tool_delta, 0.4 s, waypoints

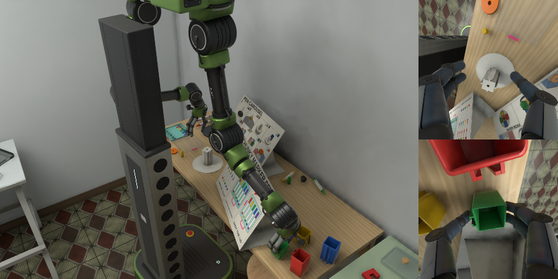R 248 1120 900, -17 98 7, -81 -10 -58, 53, tips 0 -36 146, 12 34 146, -12 34 147. L -98 1000 1556, -18 96 -20, 64 27 72, 79, tips 0 49 145, 12 -48 147, -12 -47 147. Base. Camera 1169, -2 56 83, 100 3 0

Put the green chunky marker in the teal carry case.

R488482453499505494517t500490500i500510500m500510500 L500500500500500500501t500501500i500500500m500500500 B500500500
